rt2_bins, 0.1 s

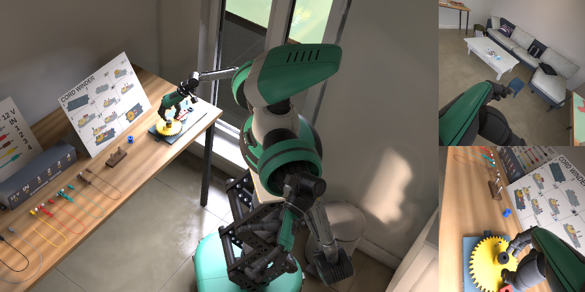R 303 -520 79, 1 -2 -100, 100 7 1, 29, tips 15 25 124, 23 69 125, 6 69 125, -10 40 66, -22 40 60. L 221 502 569, 85 -1 -53, 8 -98 15, 96, tips 15 12 123, 21 -106 124, 4 -106 125, -13 -107 122, -28 -104 102. Base. Camera 497 1119 1613, -18 -67 -72, -98 18 8

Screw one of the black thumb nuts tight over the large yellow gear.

0 128 128 127 127 128 165 177 128 128 128 128 128 128 128 128 128 128 128 128 128 128 128 128 128 128 128 128 128 0 128 128 128 128 128 128 128 128 128 128 128 128 128 128 128 128 128 128
